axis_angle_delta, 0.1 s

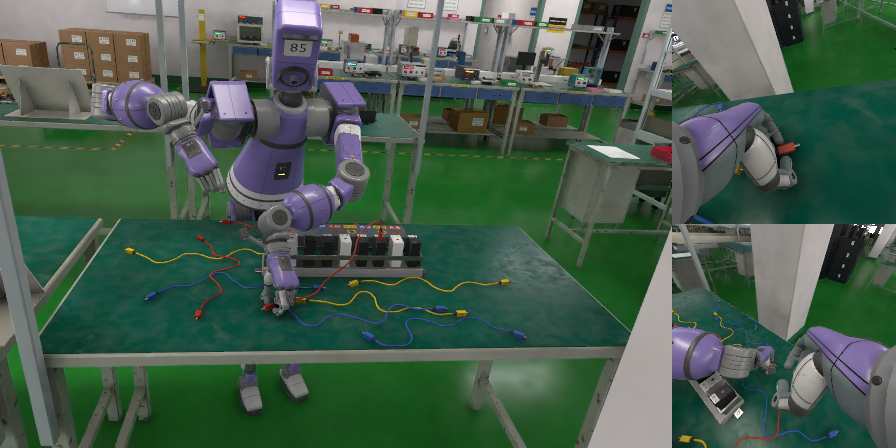R 403 -298 265, -11 42 -90, 99 3 -11, 9, tips 18 30 106, 18 64 108, 6 43 74, -10 40 66. L 553 -217 -3, 4 -24 -97, -99 -16 0, 11, tips 18 -28 107, 18 -66 108, 6 -43 74, -10 -40 66. Base. Camera 1518 -576 692, -81 43 -40, 44 89 7

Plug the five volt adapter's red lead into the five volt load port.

right gripper: 0.9; thumb: 0.0 -0.1 0.0; index: -0.1 0.0 0.0; middle: 0.0 0.0 0.0; ring: 0.0 0.0 0.0
left position: 0.0 0.0 0.0; gripper: 0.5; thumb: -0.1 -0.5 0.0; index: 0.0 0.5 0.0; middle: 0.0 0.0 0.1; ring: 0.0 0.0 -0.1
base: 0.0 0.0 0.0
